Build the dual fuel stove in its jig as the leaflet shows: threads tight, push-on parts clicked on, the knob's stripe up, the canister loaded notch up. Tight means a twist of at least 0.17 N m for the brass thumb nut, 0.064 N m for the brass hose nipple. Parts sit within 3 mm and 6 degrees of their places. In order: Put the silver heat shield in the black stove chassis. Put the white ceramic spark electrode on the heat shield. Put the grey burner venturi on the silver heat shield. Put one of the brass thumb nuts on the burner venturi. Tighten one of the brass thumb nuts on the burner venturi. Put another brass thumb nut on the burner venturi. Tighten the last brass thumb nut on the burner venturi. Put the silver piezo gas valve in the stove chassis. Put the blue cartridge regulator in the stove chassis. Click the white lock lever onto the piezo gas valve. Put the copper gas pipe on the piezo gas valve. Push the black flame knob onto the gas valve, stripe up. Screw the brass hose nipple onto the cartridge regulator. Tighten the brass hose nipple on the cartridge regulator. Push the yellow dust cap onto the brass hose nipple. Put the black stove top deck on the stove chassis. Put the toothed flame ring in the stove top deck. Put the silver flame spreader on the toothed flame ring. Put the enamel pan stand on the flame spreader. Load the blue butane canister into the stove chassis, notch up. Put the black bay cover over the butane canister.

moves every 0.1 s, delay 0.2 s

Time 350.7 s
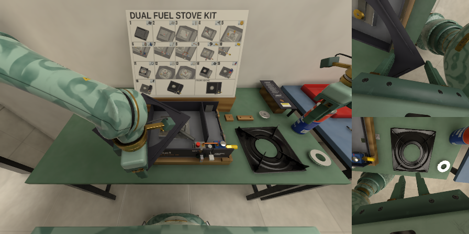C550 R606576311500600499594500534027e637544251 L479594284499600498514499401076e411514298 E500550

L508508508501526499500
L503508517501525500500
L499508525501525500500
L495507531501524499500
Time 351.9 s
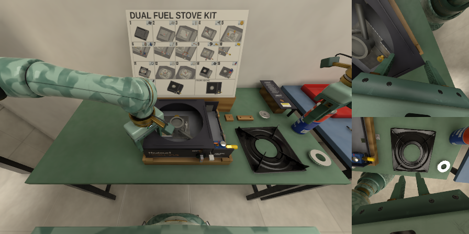C550 R606576311500600499594500534027e638544251 L479602306499600498430498429076e409531300 E500550

hold
hold
L498501501
L496504502501499499500
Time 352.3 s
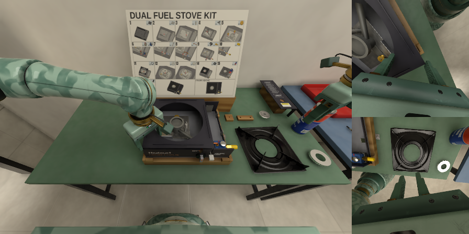C550 R606576311500600499594500534027e638544251 L479602306500600498429499429076e408532300 E500550

L497504502
L499503500501500499500
L500504500
L500505500
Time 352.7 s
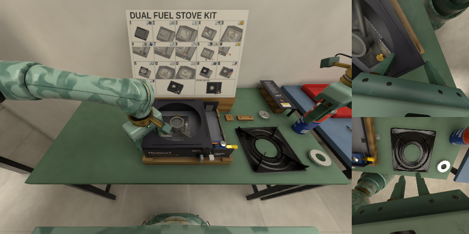C550 R606576311500600499594500534027e638544251 L478603307500600499430499429076e407533300 E500550

L500505500
L500505499
L500504499
L500502499
